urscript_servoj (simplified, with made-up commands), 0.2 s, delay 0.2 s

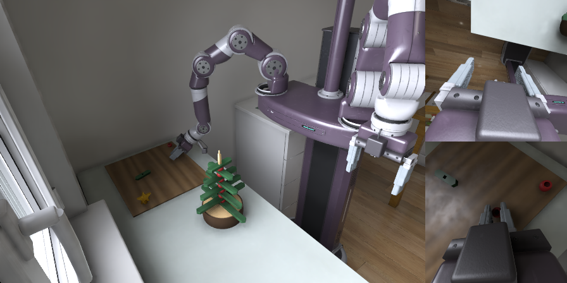R joints 38 52 57 73 0 -48 0, 411 -465 809, 56 -44 -70, -62 -79 0, 21. L joints 35 -7 26 120 0 41 -35, 282 346 1117, 0 0 -100, 0 -100 0, 94. Torso joints 802. Base. Camera 842 544 1529, -47 -71 -52, -81 58 -6
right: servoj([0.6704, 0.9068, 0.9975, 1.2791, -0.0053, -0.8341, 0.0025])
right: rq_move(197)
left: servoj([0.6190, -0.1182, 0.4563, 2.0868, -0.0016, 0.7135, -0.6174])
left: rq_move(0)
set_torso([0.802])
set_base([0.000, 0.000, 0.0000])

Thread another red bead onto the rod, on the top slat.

right: servoj([0.6664, 0.8627, 1.0056, 1.3139, -0.0071, -0.8354, 0.0045])
right: rq_move(219)
left: servoj([0.6198, -0.1181, 0.4564, 2.0868, -0.0013, 0.7132, -0.6184])
set_base([0.000, 0.000, -0.0001])
